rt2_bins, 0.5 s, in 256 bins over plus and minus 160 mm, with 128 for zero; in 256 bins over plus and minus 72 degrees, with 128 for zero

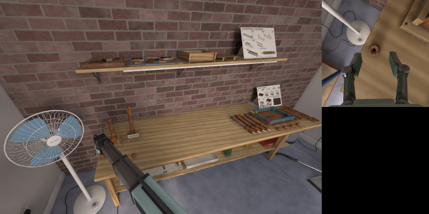R 783 432 81, 39 22 -89, 51 -86 0, 57. Base. Camera 42 147 872, 83 -22 -51, -26 -97 0

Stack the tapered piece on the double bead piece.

0 140 135 97 128 128 128 104 128 128 128
